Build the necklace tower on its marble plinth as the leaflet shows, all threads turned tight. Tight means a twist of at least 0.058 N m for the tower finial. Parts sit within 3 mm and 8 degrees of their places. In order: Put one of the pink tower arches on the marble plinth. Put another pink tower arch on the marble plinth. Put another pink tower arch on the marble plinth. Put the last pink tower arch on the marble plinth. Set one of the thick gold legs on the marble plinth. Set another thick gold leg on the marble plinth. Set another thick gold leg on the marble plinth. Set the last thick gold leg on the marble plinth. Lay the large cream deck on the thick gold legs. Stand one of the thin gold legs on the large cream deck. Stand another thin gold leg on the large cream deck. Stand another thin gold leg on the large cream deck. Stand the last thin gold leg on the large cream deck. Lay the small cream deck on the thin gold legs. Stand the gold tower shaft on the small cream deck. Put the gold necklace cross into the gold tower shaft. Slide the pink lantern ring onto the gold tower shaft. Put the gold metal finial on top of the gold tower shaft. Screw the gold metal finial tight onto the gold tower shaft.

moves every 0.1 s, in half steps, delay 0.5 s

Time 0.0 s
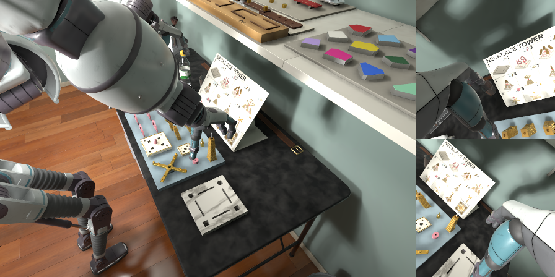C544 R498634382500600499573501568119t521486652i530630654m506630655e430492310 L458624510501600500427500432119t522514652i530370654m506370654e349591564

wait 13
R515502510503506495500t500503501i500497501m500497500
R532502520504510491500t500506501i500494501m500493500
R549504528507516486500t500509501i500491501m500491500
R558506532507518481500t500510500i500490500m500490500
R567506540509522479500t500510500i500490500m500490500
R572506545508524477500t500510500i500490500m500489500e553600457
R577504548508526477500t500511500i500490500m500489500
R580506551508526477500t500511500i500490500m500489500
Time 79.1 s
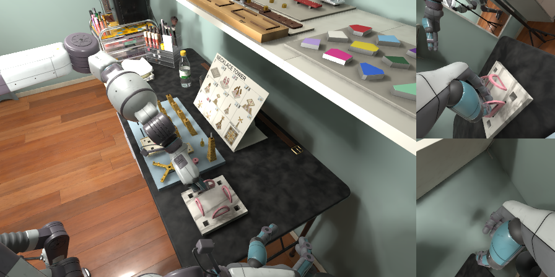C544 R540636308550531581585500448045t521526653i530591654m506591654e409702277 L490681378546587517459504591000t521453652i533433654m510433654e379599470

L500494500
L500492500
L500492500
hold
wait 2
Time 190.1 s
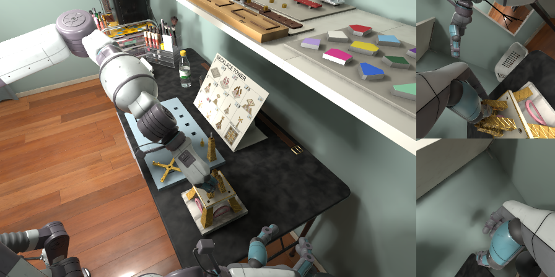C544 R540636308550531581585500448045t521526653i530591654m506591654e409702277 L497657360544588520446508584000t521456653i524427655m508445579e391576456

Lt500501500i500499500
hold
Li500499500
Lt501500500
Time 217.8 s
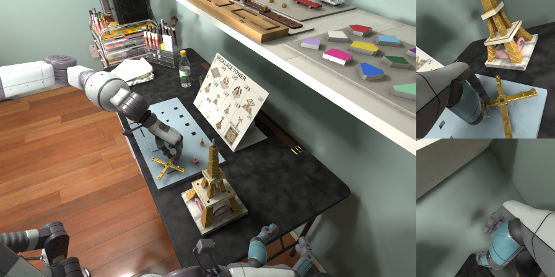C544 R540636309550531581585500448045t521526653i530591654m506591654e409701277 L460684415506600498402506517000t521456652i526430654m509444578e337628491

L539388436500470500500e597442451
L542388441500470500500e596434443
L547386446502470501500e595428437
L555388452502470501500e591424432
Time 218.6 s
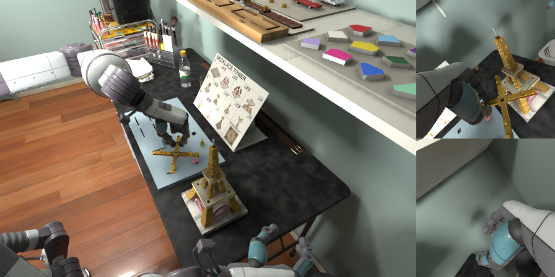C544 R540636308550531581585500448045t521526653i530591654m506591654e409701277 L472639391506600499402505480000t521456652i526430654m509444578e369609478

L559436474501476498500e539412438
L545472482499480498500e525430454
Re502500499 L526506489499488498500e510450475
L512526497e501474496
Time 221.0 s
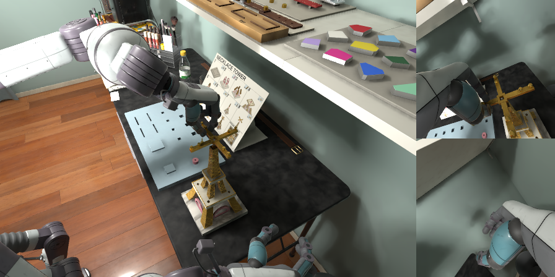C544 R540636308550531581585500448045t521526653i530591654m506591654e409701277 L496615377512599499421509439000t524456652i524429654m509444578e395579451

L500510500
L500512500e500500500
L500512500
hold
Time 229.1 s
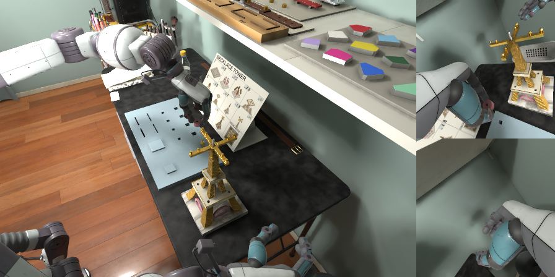C544 R540636309550531581585500448045t521526653i530591654m506591654e409701277 L490629408503600498404504529011t521465653i524424655m509444579e371592478

L499458397t501493498
L498482424
L498506455500500500500
L500516484
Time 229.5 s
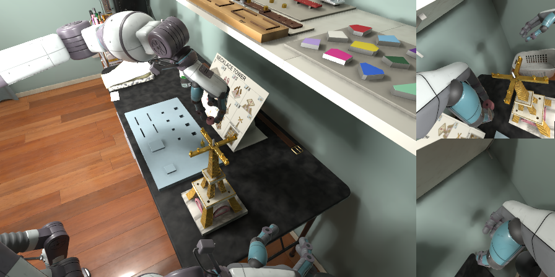C544 R540636308550531581585500448045t521526653i530591654m506591654e409701277 L500615391503600498404503529011t521465654i524424655m509444579e382585467

hold
L500500500
hold
hold
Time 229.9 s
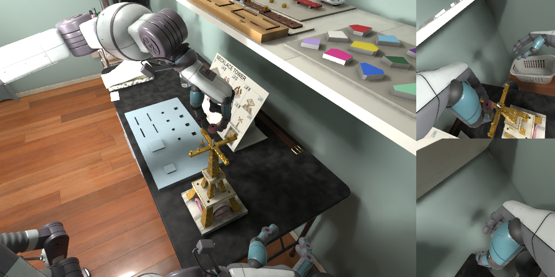C544 R540636308550531581585500448045t521526653i530591654m506591654e409701277 L501606370503600498404503529011t522465653i524424655m509444579e391578455

hold
hold
L502504501
L504508501
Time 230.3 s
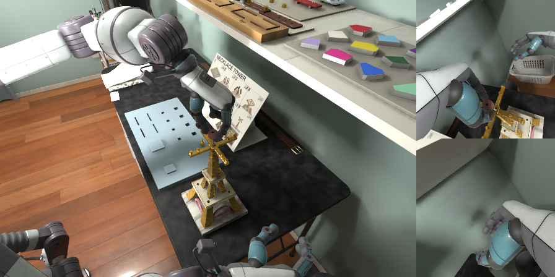C544 R540636309550531581585500448045t521526653i530591654m506591654e409701277 L501608369503600498404503529011t522465653i524424655m509444579e392578455

L504510499
L502512499e500496500
L502512499e497496503
L501510502e499504502
L500510500
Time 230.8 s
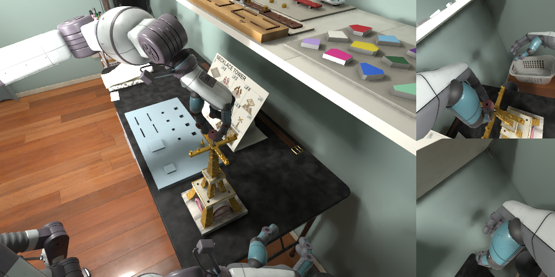C544 R540636308550531581585500448045t521526653i530591654m506591654e409701277 L501608369503600498404503529011t522465653i524424655m509444579e392579455

L500512500
L500512500
L500512500
L500510500
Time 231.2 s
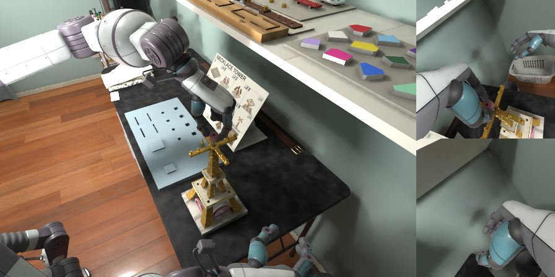C544 R540636308550531581585500448045t521526653i530591654m506591654e409701277 L502610369503600498404503529011t522465653i524424655m509444579e392578455

L500510500
L500510500
L500512500
L500512500
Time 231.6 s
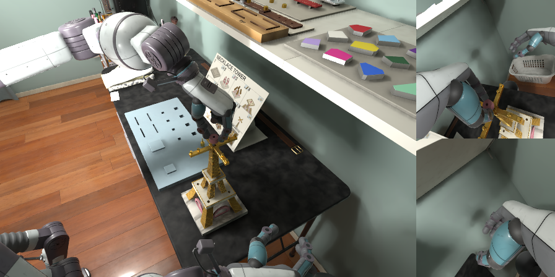C544 R540636308550531581585500448045t521526653i530591654m506591654e409701277 L502613369503600498404503529011t522465653i524424655m509444579e392580455

L500510500
L500506500
hold
hold
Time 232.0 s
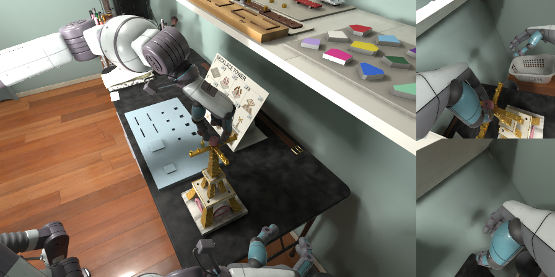C544 R540636308550531581585500448045t521526653i530591654m506591654e409701277 L502615369503600498404503529011t522465653i524424655m509444579e392582455

Lt500497499i500503499
Lt500499500i500501500
Lt500501500i500499500
hold
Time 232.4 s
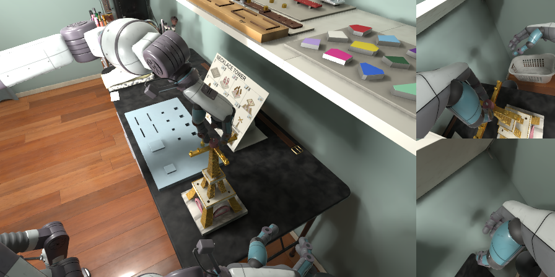C544 R540636308550531581585500448045t521526653i530591654m506591654e409701277 L502617369503600498404504529011t522465653i524424655m509444579e392582456

Lt500501500i500499500
Lt500501500i500499500
Lt500505500i499495500m500500501
Lt500506500i499492500m500501506
Lt500504500m500501505
Lt500501500m500503506
Lt500499500m500502505
Lm500502505
L500490500t500498500i500502500m499498506
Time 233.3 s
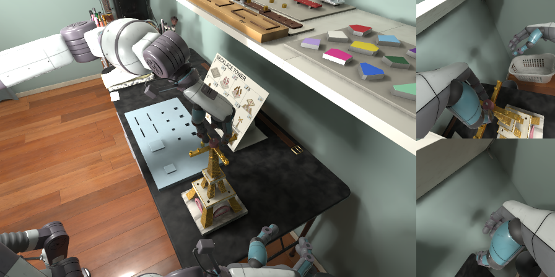C544 R540636308550531581585500448045t521526653i530591654m506591654e409701277 L502617369503600498404503529015t521468653i523420655m509444580e392583456

L500472500t501495500i501506499m500498503
L499456511t500499500i500501500m500498502
L493452529t500499500e489474511
R495500505500496500500 L489470559e472484533
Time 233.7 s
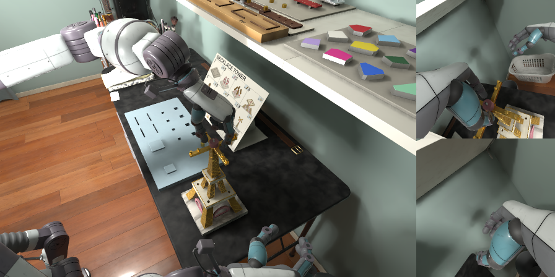C544 R540636308550531581585500448045t521526653i530591654m506591654e409701277 L502617369503600498404503529021t521472653i522414655m509448588e392583456

R490498515500490500500 L483502590e460506550
R485496527500482500500 L480534611501500502500t500497500i501505500e450528561
R479500537498474501500 L480558617t500496500i501506500e445546565
R474498542498468501500 L481564613t500501500i500499500e444548561
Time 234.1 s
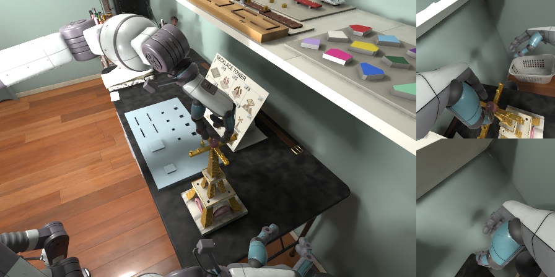C544 R540636308550531581585500448045t521526653i530591654m506591654e409701277 L501611370503600498405504529017t522469653i523416655m509446592e391579456

R471500547500464500500 L480568611e443546557
R467496553500462500500 L480566609501500502500e443542551
R464498557500458500500 L480570611e442542547
R463496562500456500500 L482574609
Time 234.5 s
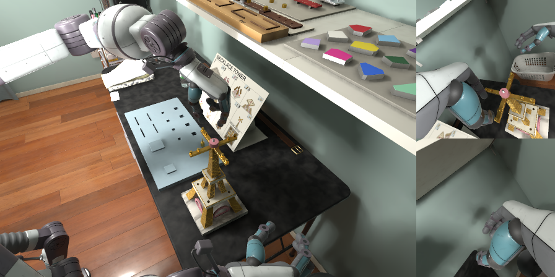C544 R538636311544531584588500453045t521526653i530591654m506591654e409701275 L499611385503600499404503529017t522468653i523416655m509446592e384581464

R463498564500456500500 L483578604501500502500
R463496564500456500500 L484588593
R463496564500454500500e534480497 L485598581501500502500e459550524
R465498561500456500500e538482504 L487612568e465552516
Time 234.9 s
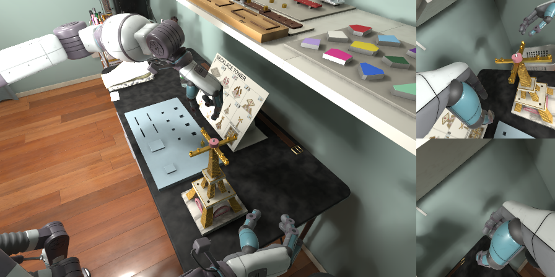C544 R532636321524532592597500475045t521526653i530591654m506591654e410699268 L495624407502600499404503529018t521469653i523415655m509446592e373590476

R464498559500458500500e538482509 L491618552e473556509
R468498556498462501500e538484509 L493624537e480562501
R472496551500466500500 L496618522e487558497
R477498544500470500500 L497602511
